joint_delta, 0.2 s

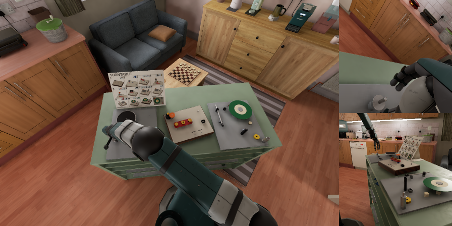R joints -85 73 66 4 0, 102 706 96, 0 -1 -100, 8 100 -1, 48, tips 15 15 125, 24 78 125, 6 78 126. Torso joints 845. Base. Head 32 58. Camera -2 210 942, 45 28 -85, 53 -85 0

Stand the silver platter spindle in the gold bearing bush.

R498505496498502501t500499500i500500500m500501500 E501500
